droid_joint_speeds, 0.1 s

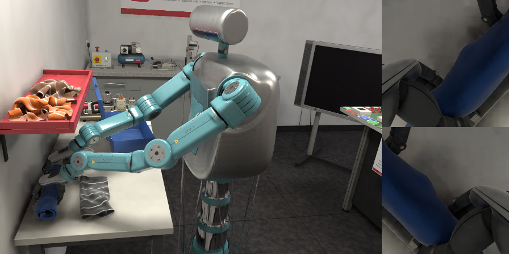R joints 51 3 -49 43 8 -38 39, 655 -85 49, 19 2 -98, 97 12 19, 38, tips 15 16 124, 21 70 126, 4 69 125. L joints 50 0 -42 41 8 -37 30, 655 75 48, 18 -3 -98, -97 16 -18, 36, tips 16 -17 124, 22 -69 125, 4 -67 125. Torso joints 440. Base. Camera 405 1156 768, -21 -90 -37, -98 20 6

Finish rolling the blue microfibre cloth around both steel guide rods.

[0.01, -0.04, 0.00, -0.12, -0.02, 0.09, 0.01, 0.76, 0.000, 0.000, 0.000, 0.000, 0.000, 0.000, 0.000, 0.000, 0.000, 0.01, -0.04, 0.00, -0.13, -0.01, 0.10, 0.00, 0.78, 0.000, 0.000, 0.000, 0.000, 0.000, 0.000, 0.000, 0.000, 0.000, 0.000, 0.000, 0.000, 0.00]
